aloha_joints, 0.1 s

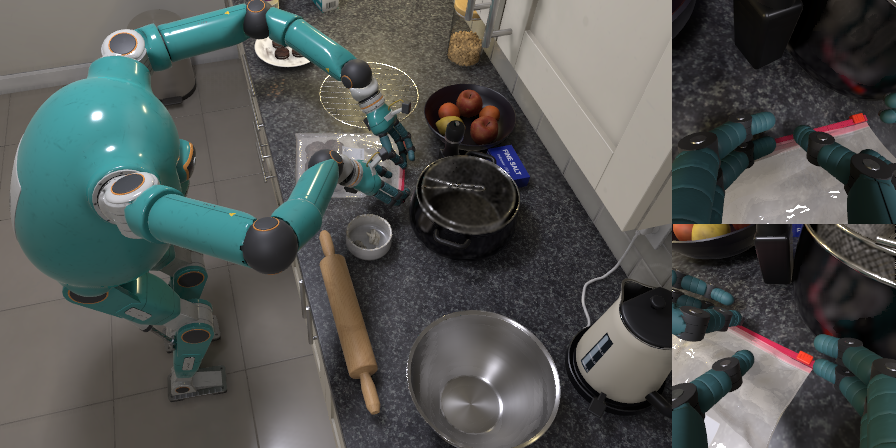R joints 121 75 -101 117 -134 46 -8, 625 -166 952, 74 19 -65, 22 -97 -4, 50, tips 0 -34 146, 12 33 147, -12 33 147. L joints 114 38 -83 70 -84 41 -66, 677 -83 937, 38 -56 -74, -60 -76 26, 15, tips 0 17 146, 12 -16 146, -12 -14 146. Torso joints 408. Camera 266 -1064 2038, 15 60 -79, 97 -24 0
[1.989, 0.657, -1.454, 1.223, -1.461, 0.724, -1.146, 0.12, 0.000, 0.017, 0.146, 0.012, -0.016, 0.146, -0.012, -0.014, 0.146, 2.106, 1.311, -1.762, 2.044, -2.332, 0.810, -0.145, 0.40, 0.000, -0.034, 0.146, 0.012, 0.033, 0.147, -0.012, 0.033, 0.147, 0.408]

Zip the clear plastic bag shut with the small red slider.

[1.985, 0.653, -1.455, 1.222, -1.461, 0.723, -1.145, 0.12, 0.000, 0.017, 0.146, 0.012, -0.016, 0.147, -0.012, -0.017, 0.148, 2.101, 1.304, -1.762, 2.034, -2.334, 0.806, -0.146, 0.40, 0.000, -0.034, 0.146, 0.012, 0.033, 0.147, -0.012, 0.033, 0.147, 0.407]
